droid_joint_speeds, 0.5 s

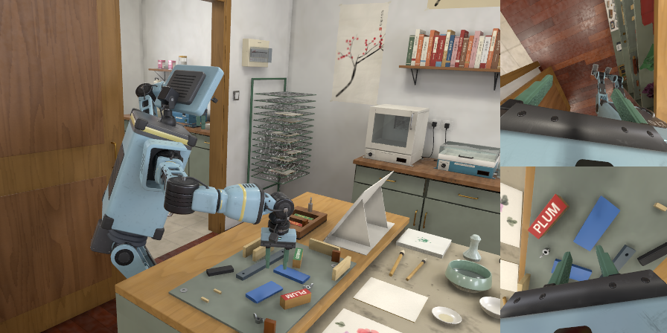R joints 101 97 -89 94 91 -83 109, 338 -630 103, 0 0 -100, -93 37 0, 45. L joints 29 124 20 117 134 -98 33, 305 373 401, 0 0 -100, 0 -100 0, 110. Torso joints 461. Base. Camera -154 -1679 742, 33 91 -26, 94 -33 4

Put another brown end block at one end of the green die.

[0.09, 0.05, -0.23, -0.80, 0.14, 0.09, -0.40, 0.59, -0.03, 0.00, -0.01, 0.01, -0.01, 0.02, 0.00, 0.00, 0.006, 0.000, 0.000, 0.000]
